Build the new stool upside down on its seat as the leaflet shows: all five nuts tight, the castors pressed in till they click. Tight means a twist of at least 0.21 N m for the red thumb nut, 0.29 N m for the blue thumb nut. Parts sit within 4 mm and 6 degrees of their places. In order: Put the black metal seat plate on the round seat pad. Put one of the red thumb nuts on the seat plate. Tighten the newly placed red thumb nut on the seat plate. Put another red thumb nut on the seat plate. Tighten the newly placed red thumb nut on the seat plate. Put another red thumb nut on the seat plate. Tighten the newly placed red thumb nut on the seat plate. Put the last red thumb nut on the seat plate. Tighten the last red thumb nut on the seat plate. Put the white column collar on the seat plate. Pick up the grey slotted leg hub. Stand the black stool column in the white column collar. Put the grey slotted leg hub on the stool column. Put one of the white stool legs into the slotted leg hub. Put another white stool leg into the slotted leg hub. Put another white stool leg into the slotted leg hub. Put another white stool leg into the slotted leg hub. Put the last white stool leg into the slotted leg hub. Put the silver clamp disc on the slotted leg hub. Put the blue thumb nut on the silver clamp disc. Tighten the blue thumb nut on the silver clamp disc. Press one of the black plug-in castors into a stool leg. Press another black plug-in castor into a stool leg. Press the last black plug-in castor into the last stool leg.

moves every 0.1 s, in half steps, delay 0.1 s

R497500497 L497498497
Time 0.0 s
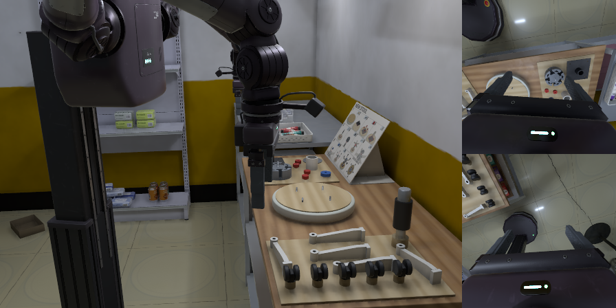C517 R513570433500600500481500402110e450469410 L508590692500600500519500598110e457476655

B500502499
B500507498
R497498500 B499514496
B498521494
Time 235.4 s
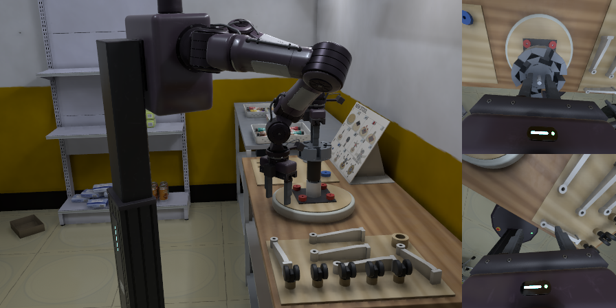C517 R533632564500600500565500424065e552525503 L572608632500600500503500400025e507513659

L493452504
L473448533
L449460562
L434480586
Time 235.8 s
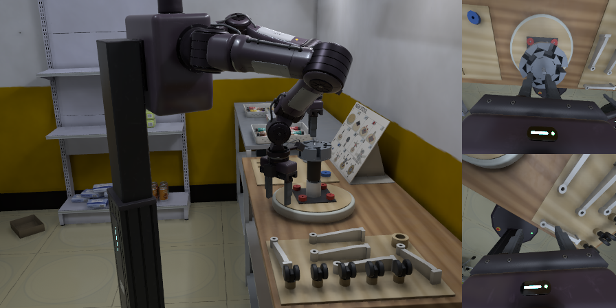C517 R533632564500600500565500424065e552525503 L568599636500600500503500400025e505508664

L428500595
L431512589
L438516579
L452514560
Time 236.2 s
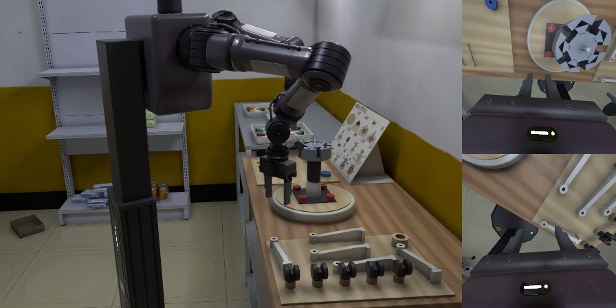C517 R532632565500600500565500424065e552525503 L554600656500600500503500400025e492505685

L466510540
L482506518
hold
L497500500
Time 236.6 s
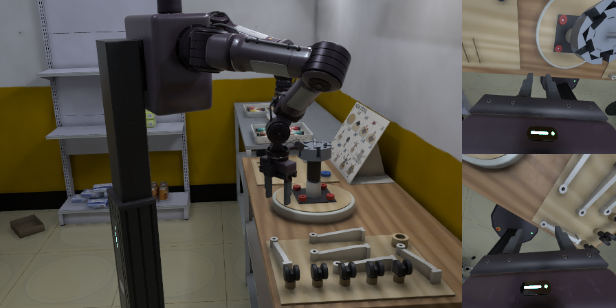C517 R532632565500600500565500424065e552525503 L548602664500600500503500400025e485506693

hold
B500500501
B498498507
B495494519
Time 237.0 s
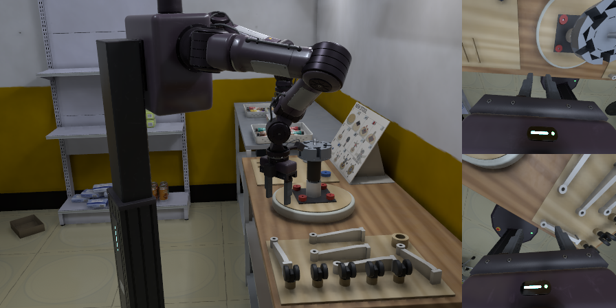C517 R533632565500600500565500424065e552525503 L548602664500600500503500400025e485506693

B491490532
B488487544
B485484554
B483481563
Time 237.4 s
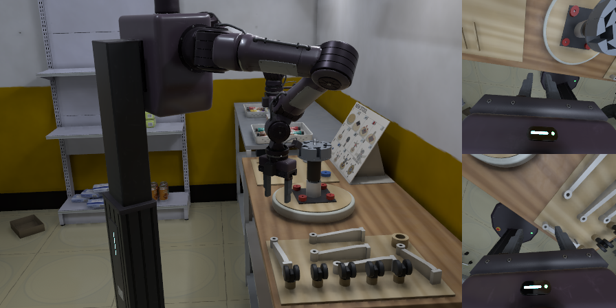C517 R532632568500600500573500432065e557525508 L536602669500600500514500401025e474506691

L497498500 B482479569
B481477572
B481477573
B482478572
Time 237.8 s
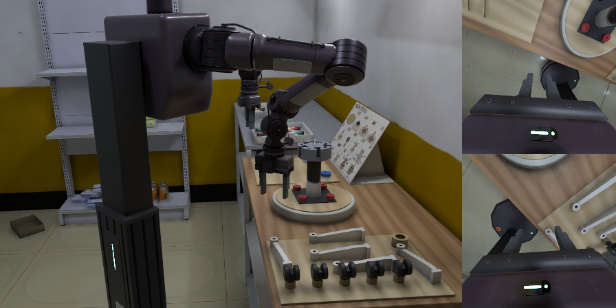C517 R530632575500600500586500449065e568525521 L513602674500600500535500406025e448506683

B483480567
B484482561
B486484552
B489487542
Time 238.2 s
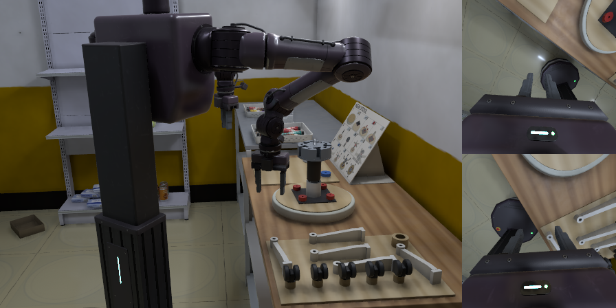C517 R528632581500600500594500467065e575525536 L491602674500600500553500415025e424506669

B492491529
B495496516
hold
hold
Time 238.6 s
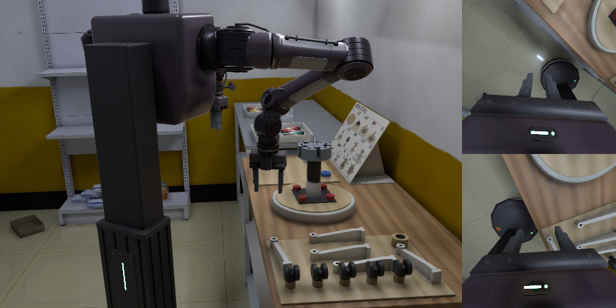C517 R527632583500600500597500475065e578525543 L483602673500600500559500419025e415506661

hold
hold
hold
R501506476500496500470
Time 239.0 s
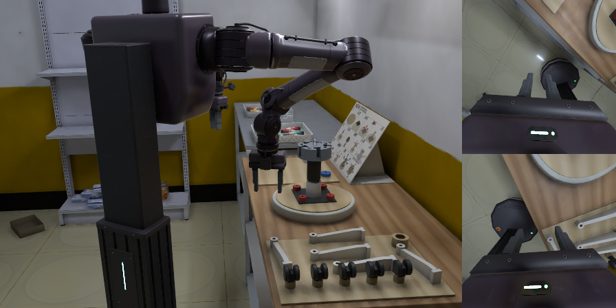C517 R526632583500600500597500474065e577525543 L483602673500600500559500419025e415506661

R504518453500490500500
R505528429500484500500e498516428
R508534412500480500500e494516401
R510538402500478500500e487508388
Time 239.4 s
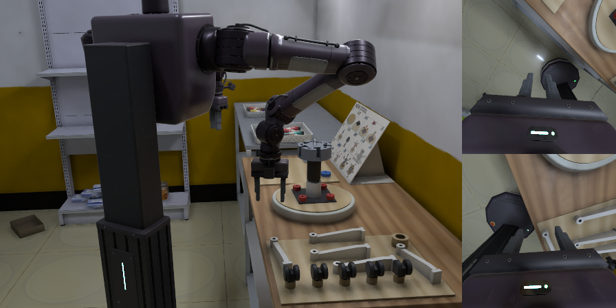C517 R528637571500600500599500483058e578527534 L483602673500600500559500419025e414506661

R510540397500478500500e478496391
R511542395500478500500e477482404
R512542397501476499500
R510538405501478499500
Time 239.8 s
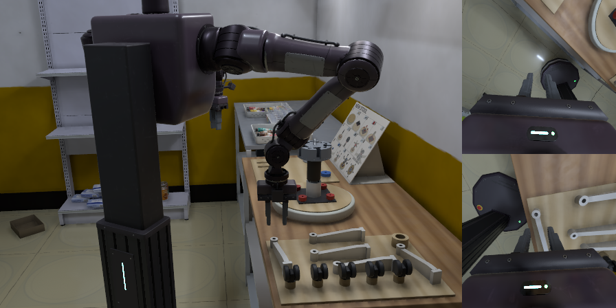C517 R531646549500600500600500500035e573526510 L483602673500600500559500419025e415506661

R508532415500480500500
R505524435500484500500
R504516456501490501500
R500508477
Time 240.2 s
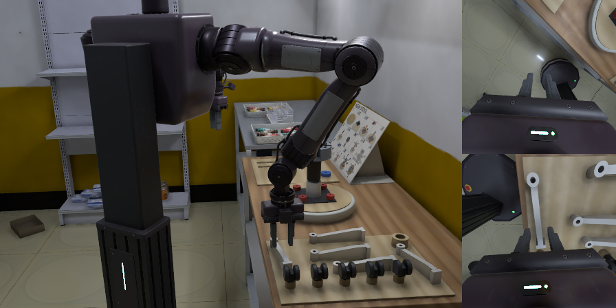C517 R533653532500600500599500513035e570522502 L483602673500600500559500419025e415506661

R496502493500498500500
R497498500
hold
R497502500
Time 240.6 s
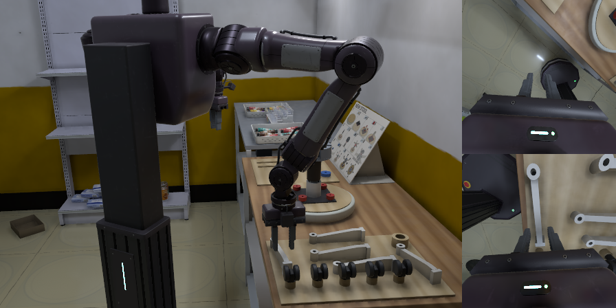C517 R533653530500600500599500515035e570522501 L483602673500600500559500419025e415506661

R497518503
R497534503500502500500
R499542501
R499542501e504538524
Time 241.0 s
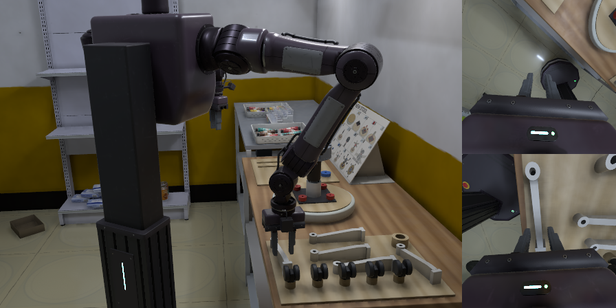C517 R533659531500600500599500514035e571525505 L483602673500600500559500419025e415506661

R497532500
R497522497
hold
R496502499
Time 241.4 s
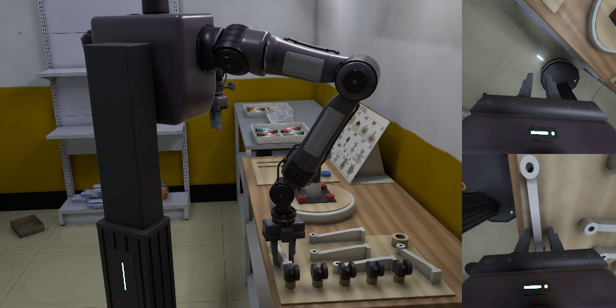C517 R533665531500600500599500514035e572532509 L483602673500600500559500419025e415506661

R497500500501500499465
hold
hold
R499498499
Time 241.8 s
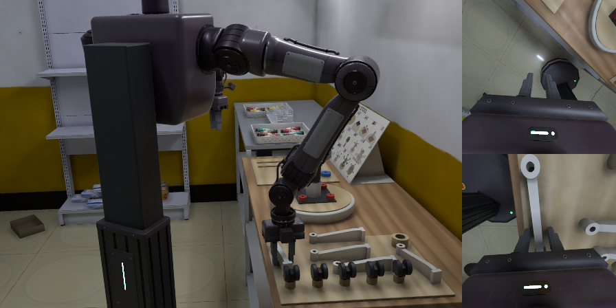C517 R533666531500600501599500514028e572532509 L483602673500600500559500419025e415506661

hold
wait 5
R496498501
hold
hold
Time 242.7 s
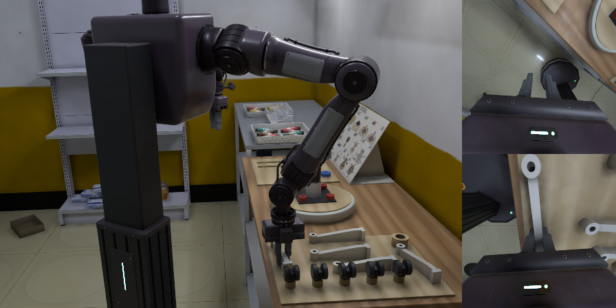C517 R533666531500600501599500514013e572532509 L483602673500600500559500419025e415506661

R497498500
hold
R497494500
R497474500
R497452500
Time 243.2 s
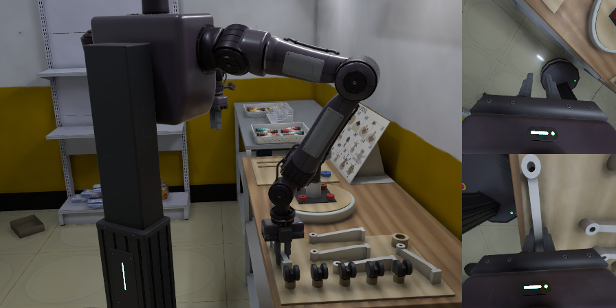C517 R533665531500600501599500514013e572532509 L483602673500600500559500419025e415506661

R499438501
R497434511499498499500
R497432540500494500500
R497430568500492500500
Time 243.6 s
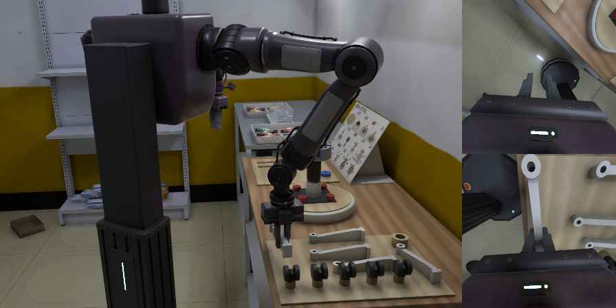C517 R532651534500600500599500515013e570522502 L483602673500600500559500419025e415506661

R499426586500490500500
R500424593500488500500
R503424593499486499500
R503424593499488499500
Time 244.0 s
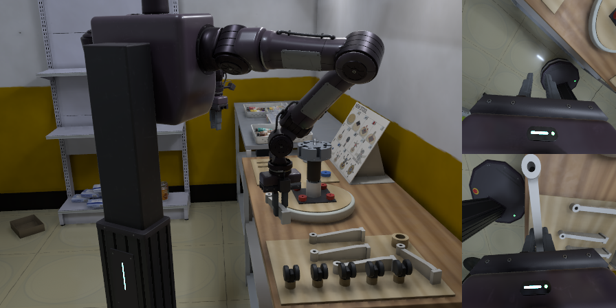C517 R533635553500600501597500524013e570520502 L483602673500600500559500419025e415506661

R507426595500488500500
R510430598500486500500
R510434600499486499500e524514595
R512436602499486499500e520502599
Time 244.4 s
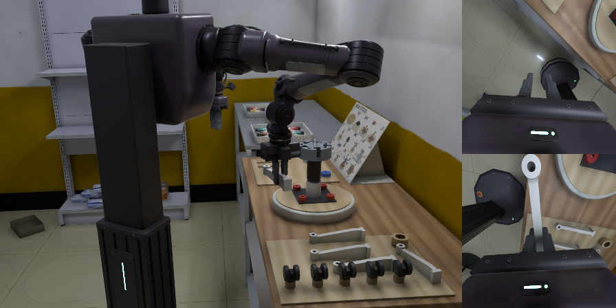C517 R535619574500600501594500533013e575525515 L483602673500600500559500419025e415506661

R514442605500486500500e513482600
R519448606500486500500e509460599
R523452607500486500500e502444598
R524458609500486500500e492434596 Le507500499
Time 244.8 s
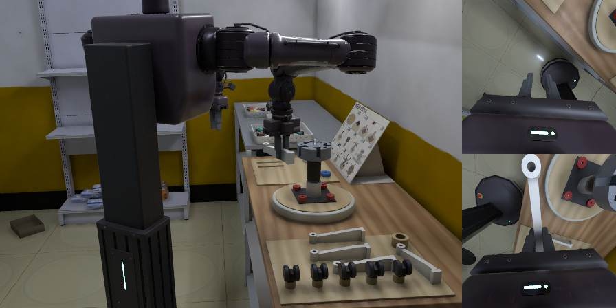C517 R539607598500600500590500543013e578521536 L483602673500600500559500419025e415506661

R529468610501484499500e482428595
R536474612501484499500e472442593
R537484613503484500500e468468589
R540498610503484500500e465490586
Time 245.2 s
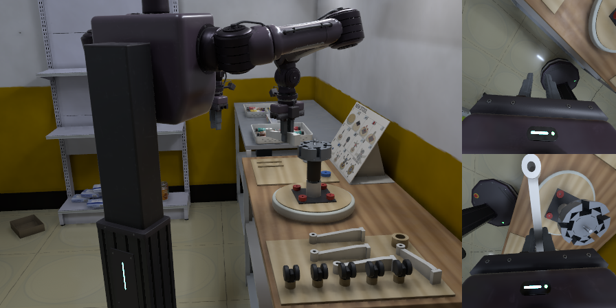C517 R547600623500600500584500554013e574507557 L483602673500600500559500419025e415505661

R540508602501486499500e462502584
R537516590501488499500e461512576
R529516568501490499500
R520512542501494499500
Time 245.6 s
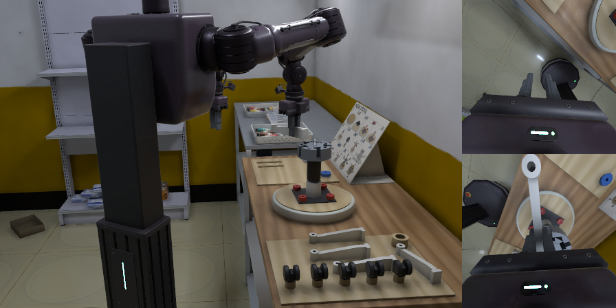C517 R556603645500600500578500562013e566506574 L483602673500600500559500419025e415505661

R509508517
hold
hold
hold
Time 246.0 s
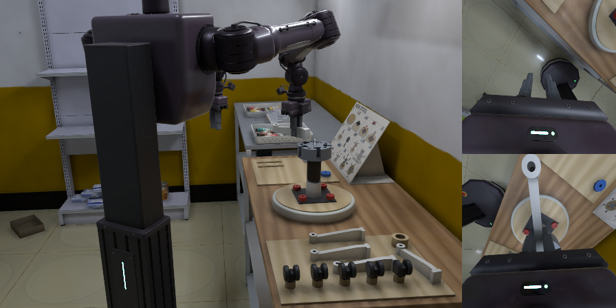C517 R558604649501600500577499564013e563507579 L483602673500600500559500419025e414505661

hold
hold
hold
hold
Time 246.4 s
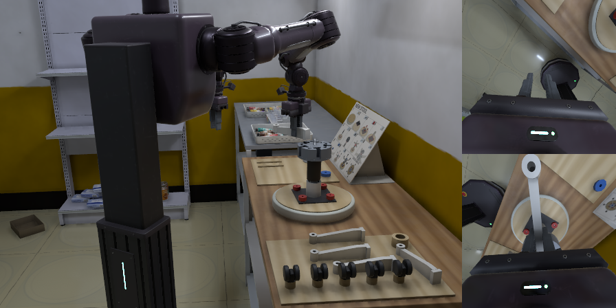C517 R558604649500600500577499564013e563508579 L483602673500600500559500419025e414505661

R499498496
hold
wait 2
R497502497500498500500
R497506497
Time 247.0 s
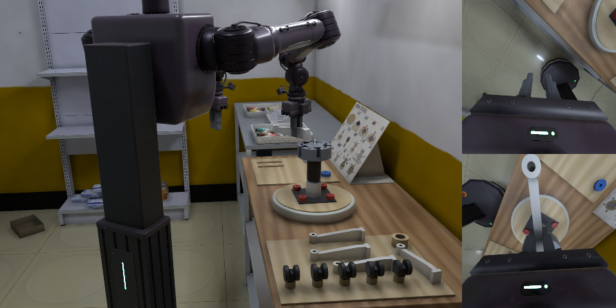C517 R558604649500600500577499564013e564508579 L483602673500600500559500419025e414505661

R497508497
R497508497
R499508496
R499506496
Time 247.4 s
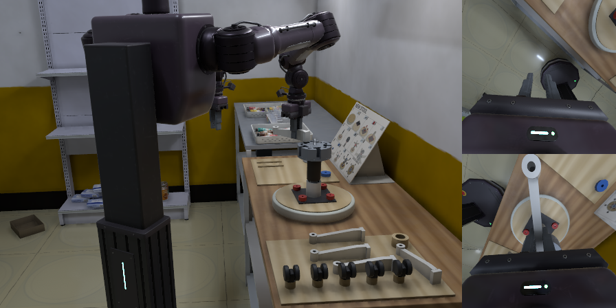C517 R558606649500600500577500564013e563509579 L483602673500600500559500419025e414505661

R499506499501498501500
R499506499
R497508497500500500500
R497508497
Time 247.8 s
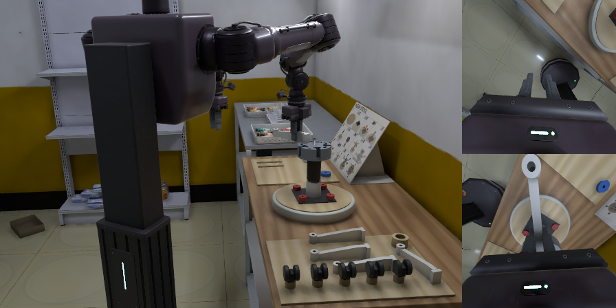C517 R558608649500600501576500565013e564510579 L483602673500600500559500419025e414505661

R497508500
R499508499
R497508497
R497508497
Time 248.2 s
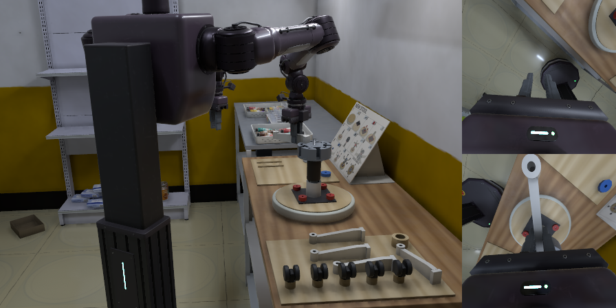C517 R558611649500600500576500565013e563511580 L483602673500600500559500419025e414505661

R499508499
R499508499
R496510499
R497510497
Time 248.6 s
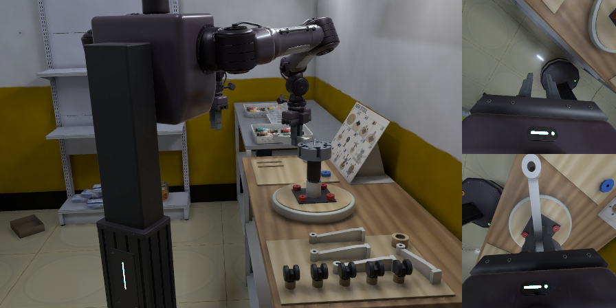C517 R558613649500600500576500565013e563512580 L483602673500600500559500419025e414505661

R499508499
R499508499
R497508497
R497508497
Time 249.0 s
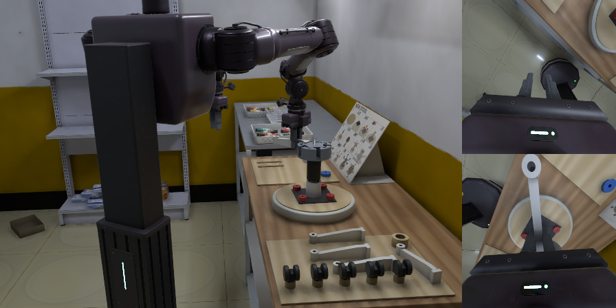C517 R558616649500600500576500565013e563514581 L483602673500600500559500419025e414505661

R497506497
R497498497
hold
hold
